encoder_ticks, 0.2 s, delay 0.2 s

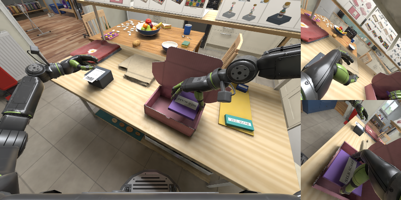R joints -35 136 26 125 127 -19 -18, 401 -147 928, 1 2 -100, 51 86 2, 96, tips 15 -17 120, 21 103 125, 5 102 126, -13 101 122, -28 100 105. L joints 45 46 -22 65 123 -61 13, 601 283 983, -2 -99 -17, -100 2 0, 42, tips 15 -18 124, 24 -75 125, 6 -76 125, -10 -40 66, -22 -39 59. Torso joints 339. Base. Head 0 50. Camera 100 1 1303, 64 0 -77, 0 -100 0
1646,3593,2347,3467,3491,1832,1839,96,15,-17,120,21,103,125,5,102,126,-13,101,122,-28,100,105,2561,2577,1799,2793,3446,1355,2196,42,15,-18,124,24,-75,125,6,-76,125,-10,-40,66,-22,-39,59,339,0,0,2048,2048,2617

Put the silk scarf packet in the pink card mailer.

1501,3688,2383,3405,3325,1937,2004,90,13,-6,122,21,80,129,5,99,126,-13,94,123,-28,100,105,2560,2578,1799,2795,3446,1356,2198,42,15,-18,124,24,-74,125,6,-76,125,-10,-39,66,-21,-39,59,338,0,0,2048,2047,2617
